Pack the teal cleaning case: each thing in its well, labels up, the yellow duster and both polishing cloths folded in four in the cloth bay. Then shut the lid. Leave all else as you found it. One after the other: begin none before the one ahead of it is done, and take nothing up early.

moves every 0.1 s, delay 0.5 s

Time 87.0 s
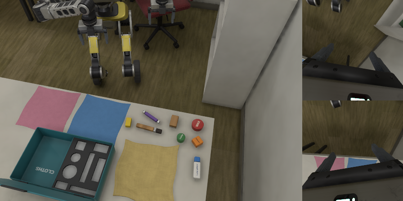C555 R428728501500600500600500507110e366699527 L513725536500600500600500507110e543680601

hold
R500498500 L500498500
R500491500e500491500 L500491500e500491500
R500483500e500482500 L500483500e500482500
R500476500e500477500 L500476500e500477500
R500473500e501476501 L500473500e499476500
R500474500e501476501 L500474500e499476500
R500477500e500477500 L500477500e500478500
R500479500e500478500 L500479500e500478500
R500480500e500479500 L500480500e500479500
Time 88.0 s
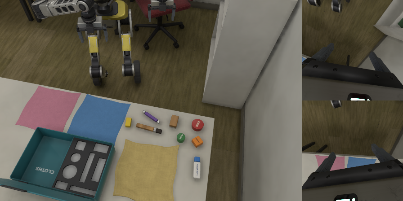C555 R428722501500600500600500507110e366693527 L513718536500600500600500507110e543674601

R500482500e499481500 L500482500e500480500
R500487500e498485499 L500487500e502484500
hold
hold
hold
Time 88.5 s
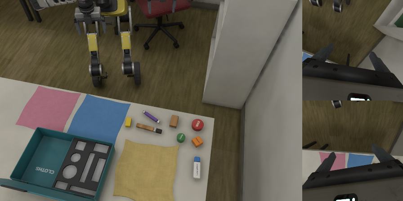C555 R428709501500600500600500507110e366680528 L513706536500600500600500507110e543661601

hold
hold
B502500501
B509500506
B522500515
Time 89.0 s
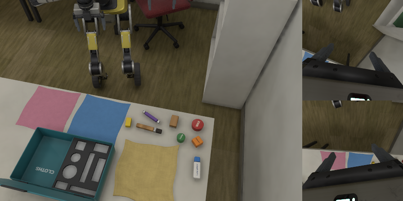C555 R428706501500600500600500507110e366677527 L513703536500600500600500507110e543657601

B536501524
L501501498 B548501531
L501501499 B557502537
B562502541
B563503542
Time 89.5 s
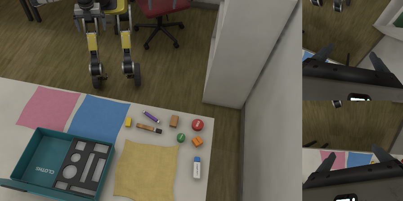C555 R430705497500600500600500509110e368677522 L515702535500600500600500509110e544657599

R501500500 B560502540
B554502536
B545501530
B534501523
B520501514
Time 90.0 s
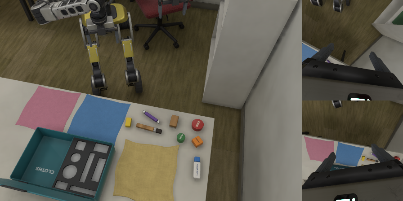C555 R450706469500600500598500522110e385677486 L529703518500600500598500522110e549658587

R499499501 L499499501 B508500504
B504500492
B509500480
B517500468
R499501498 L500501497 B524499457
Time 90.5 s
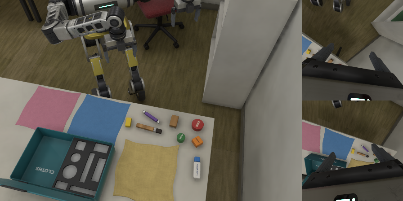C555 R468706451500600500595500532110e401677461 L541703507500600500595500532110e553658578

B529498446
B534498438
B537498431
B540497426
B541497422
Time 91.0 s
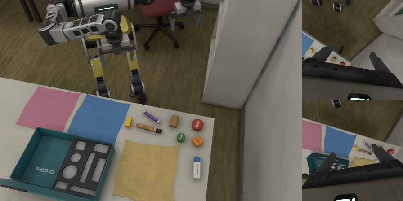C555 R462706444500600500597500525110e397677459 L539703495500600500597500525110e555657568

B542497421
R499500500 B541497421
L500500500 B540497424
B538497429
B534498436
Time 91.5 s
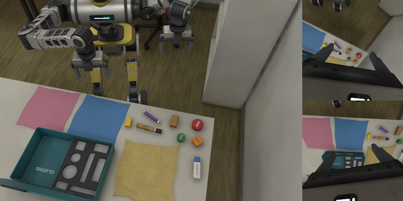C555 R436706423500600500600500501110e378677453 L523703453500600500600500501110e557657522

R501500500 B529499444
B524499454
B518499465
R501500500 L501500501 B512500477
B506500489
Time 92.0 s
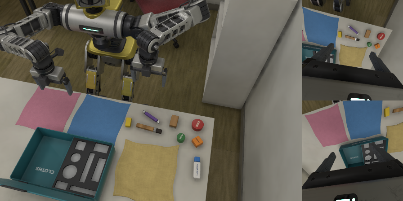C555 R401706407500600500596500473110e353677453 L493703412500600500596500473110e545657468

R502499500 L502500501
hold
hold
R500500500
hold
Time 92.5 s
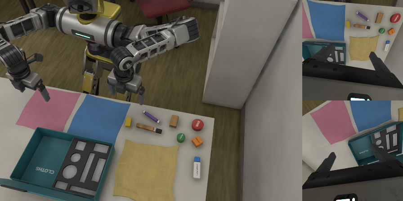C555 R383706403500600500592500460110e341677455 L475703395500600500592500460110e532657440

hold
L504503500500499500460
L509507499500498500460
L515511498500498500460
L520514498500497500477
L525518498500496500500
L529522497500495500500
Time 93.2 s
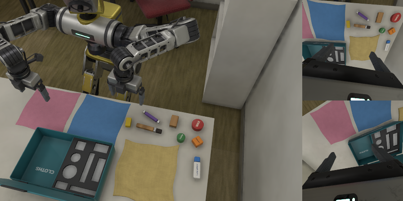C555 R383706403500600500592500460110e341677455 L476703395500600500592500460110e532658440

L531524497500494500500
L531523497500494499500e517541506
L527521497500495499500e512530508
L523518497500496499500e509513513
L522517498500496499500e506493519
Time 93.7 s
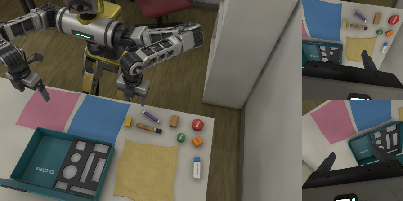C555 R383706403500600500592500460110e341677455 L486710394500600500594500466057e541671441

L527519498500495499500e505481525
L531523498500495500500
L533524497500494500500
L533524497500494500500
L532524497500495500500
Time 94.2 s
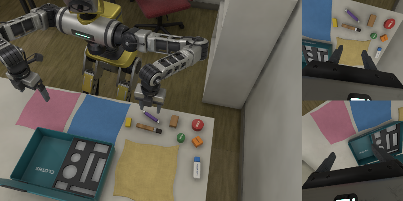C555 R383706403500600500592500460110e340677455 L500721393500600500597500475057e547682447

L532524497500495499500
L530526497500495499500
L527528497500495500500
L523531498500495500500
L519534498
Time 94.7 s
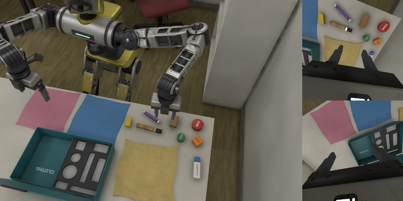C555 R383706403500600500592500460110e341677455 L516734391500600500599501484057e548675457

L513535498499498500500
L508535499499498500500
L504530500
L501524500
L500517500
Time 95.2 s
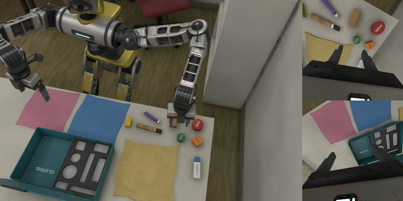C555 R383706403500600500592500460110e341677455 L530749390500600500600500493057e548676457

L500512500
hold
L500501500
hold
hold
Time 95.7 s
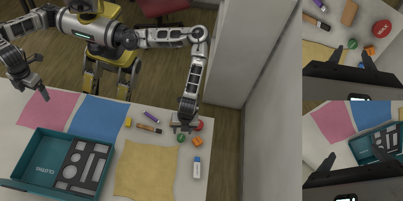C555 R383706403500600500592500460110e341677455 L534765390500600500600500495057e548680453

L500506500
L500512500
L500517500
L499519500
L500517500501500499500
L500513500
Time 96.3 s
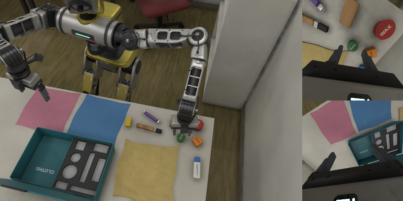C555 R383706403500600500592500460110e341677455 L534767390500600500600500495057e548680453

L500507501500500500500
hold
L500500500
hold
L500500499500500500495
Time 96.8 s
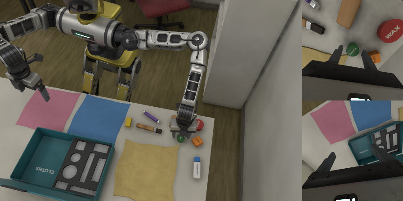C555 R383706403500600500592500460110e341677455 L534776390500600501600500495057e548684449

hold
L500499499500500500495
hold
L500500500500500500495
hold
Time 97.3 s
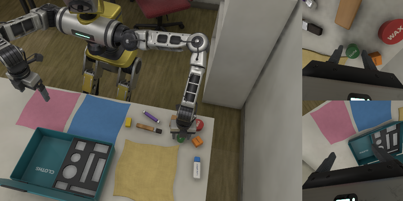C555 R383706403500600500592500460110e341677455 L534777390500600500600500495052e548684449

L500500500500500500495
hold
L500500500500500500495
hold
hold
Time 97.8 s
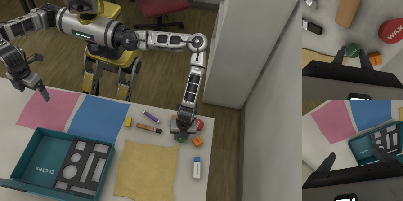C555 R383706403500600500592500460110e341677455 L534777390500600500600500495042e548684449

hold
L500495500
L500488500
L499480500
L497476500
L489473497
L480473495500501500500
L471479493
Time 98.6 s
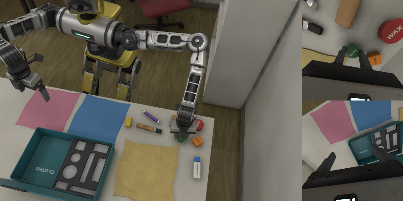C555 R383706403500600500592500460110e341677455 L534774389500600500600500495038e548683450

L465485492500502500500
L463488491
L462488491500502500500
L462487491
L462487491500501501500
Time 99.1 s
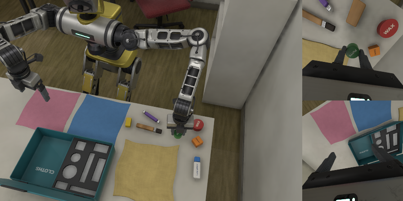C555 R383706403500600500592500460110e341677455 L526761388500600500600500494038e548681451

L462488491500502501500
L462488491
L462488491500502500500
L462489491
L462490491500502500500
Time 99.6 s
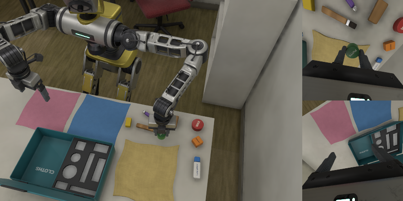C555 R383706403500600500592500460110e341677455 L508755383500600500600500492038e547689444

L461492491
L461495491500501500500e471514472
L460498491500502500500e472505474
L460499491e473499476
L460500491499502500500e473496478
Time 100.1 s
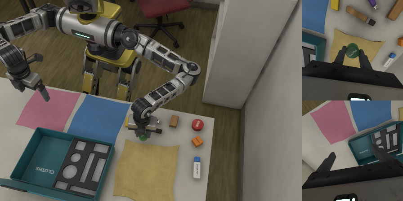C555 R383706403500600500592500460110e341677455 L486748378500600500599500488038e536710427

L461500490e474493480
L461501490500502501500e471492480
L460501491500502501500e469496482
L460500491e466498483
L460500491500502500500e467494485
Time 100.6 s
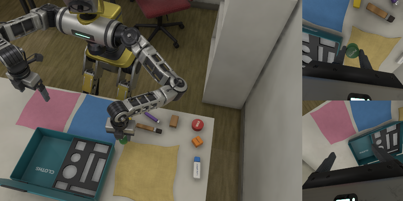C555 R383706403500600500592500460110e341676455 L464747373500600500599500485038e521713413

L461501491e466491486
L461500491499502500500
L461500491
L461501491500502500500
L463502491500502501500
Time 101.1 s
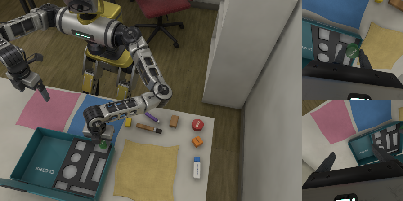C555 R383706403500600500592500460110e341676455 L445747369500600500598500483038e507711405

L469506492
L476511494499501500500
L485516497
L492518498
L497516499
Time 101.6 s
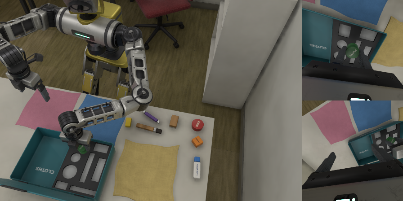C555 R383706403500600500592500460110e341677455 L423748364500600500598500479038e484708399

L499512500
L500506500
L500502500
hold
hold
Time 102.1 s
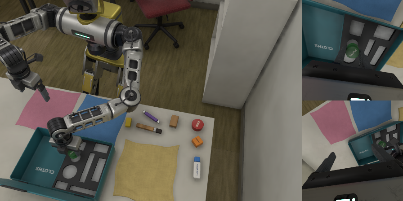C555 R383706403500600500592500460110e341677455 L415756362500600500598500478038e476711399

L500503500
L500507499
L501510499
L500510500
L500509500
L500507500
L500504500
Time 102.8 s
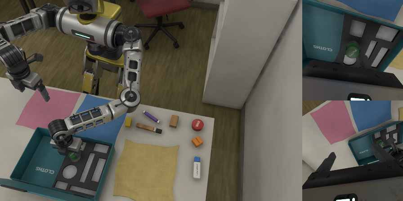C555 R383706403500600500592500460110e341677455 L415758362500600500598500478038e476712400

hold
hold
L500500500500500500526
hold
hold
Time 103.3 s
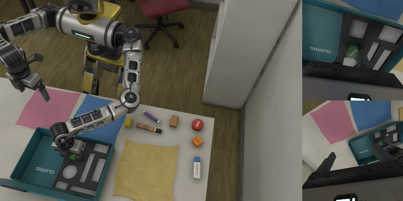C555 R383706403500600500592500460110e341677455 L415763361500600500598500478038e476714400

hold
hold
hold
L500495500
L500488500
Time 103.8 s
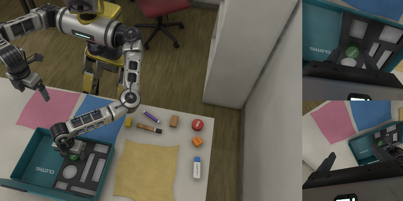C555 R383706403500600500592500460110e341677455 L415763361500600500598500478064e476714400

L501480500
L501474500
L502467502500502501500
L505464505500505502500e509483497
L512474511499509502500
L518486516498513503500
L521495518497515504500
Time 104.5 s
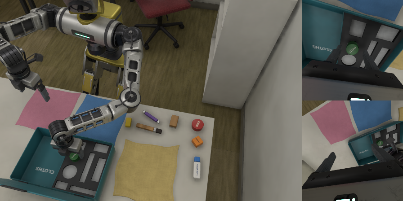C555 R383706403500600500592500460110e341677455 L416755361500600500598500478064e476711399

L521498518497516504500
L521500519498516504500
L520500519498515504500
L520501519498515504500
L520500519497516504500
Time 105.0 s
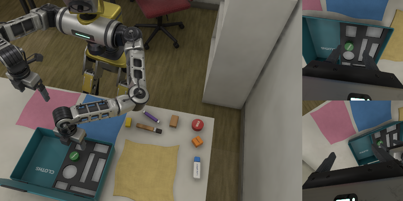C555 R383706403500600500592500460110e341677455 L422744368495600497592504461064e488708399

L521500519497516504500
L521500519498515504500
L521500519498515504500
L520500519498516504500
L520500519497516504500
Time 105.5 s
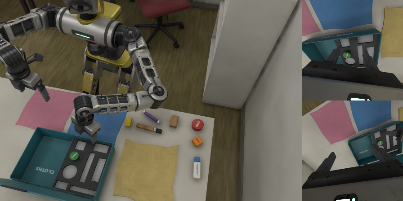C555 R383706403500600500592500460110e341677455 L432744377487599494578507438064e502710403

L521500519497515504500
L521502520498515504500
L520504520498516504500
L520506519497516504500
L521509519497515504500
